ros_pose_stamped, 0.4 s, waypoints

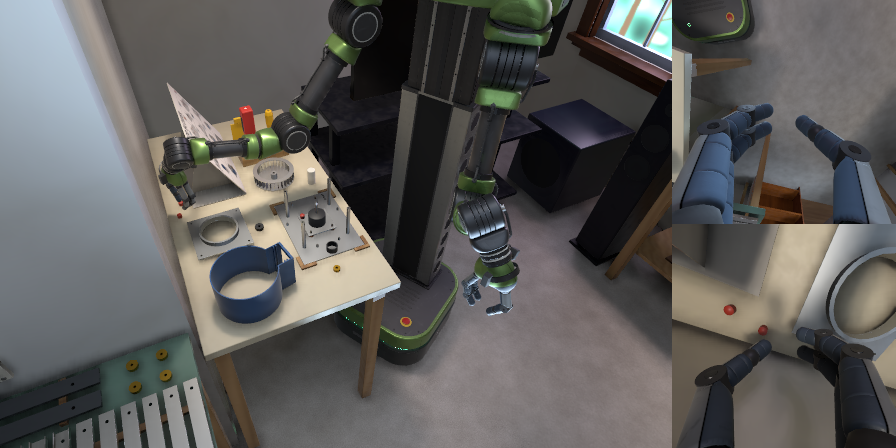R 576 -544 890, -1 1 -100, 6 100 1, 27, tips 0 -22 145, 12 22 146, -12 22 147. L 483 420 1030, 0 0 -100, 23 97 0, 25, tips 0 22 146, 12 -20 147, -12 -20 147. Base. Camera 1148 488 1867, -57 -41 -71, -59 81 1
right_pose: {position: {x: 0.5764, y: -0.5445, z: 0.8903}, orientation: {x: -0.030, y: -1.000, z: -0.004, w: 0.003}}
right_gripper: {position: 0.0270}
right_thumb: {thumb_x: 0.0000, thumb_y: -0.0225, thumb_z: 0.1454}
right_index: {index_x: 0.0115, index_y: 0.0217, index_z: 0.1464}
right_middle: {middle_x: -0.0115, middle_y: 0.0216, middle_z: 0.1470}
left_pose: {position: {x: 0.4826, y: 0.4195, z: 1.0300}, orientation: {x: 0.116, y: 0.993, z: 0.000, w: 0.001}}
left_gripper: {position: 0.0249}
left_thumb: {thumb_x: 0.0000, thumb_y: 0.0217, thumb_z: 0.1460}
left_index: {index_x: 0.0115, index_y: -0.0202, index_z: 0.1469}
left_middle: {middle_x: -0.0115, middle_y: -0.0204, middle_z: 0.1466}
base: {forward: 0.0000, left: 0.0000, turn_left: 0.000}

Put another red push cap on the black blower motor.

right_pose: {position: {x: 0.5859, y: -0.5837, z: 0.8636}, orientation: {x: 0.085, y: -0.996, z: -0.001, w: 0.001}}
right_gripper: {position: 0.0274}
right_thumb: {thumb_x: 0.0000, thumb_y: -0.0233, thumb_z: 0.1449}
right_index: {index_x: 0.0115, index_y: 0.0215, index_z: 0.1470}
right_middle: {middle_x: -0.0115, middle_y: 0.0217, middle_z: 0.1469}
left_pose: {position: {x: 0.4827, y: 0.4194, z: 1.0301}, orientation: {x: 0.116, y: 0.993, z: 0.000, w: 0.001}}
left_gripper: {position: 0.0251}
left_thumb: {thumb_x: 0.0000, thumb_y: 0.0224, thumb_z: 0.1458}
left_index: {index_x: 0.0115, index_y: -0.0201, index_z: 0.1469}
left_middle: {middle_x: -0.0115, middle_y: -0.0210, middle_z: 0.1466}
base: {forward: -0.0001, left: 0.0001, turn_left: 0.000}
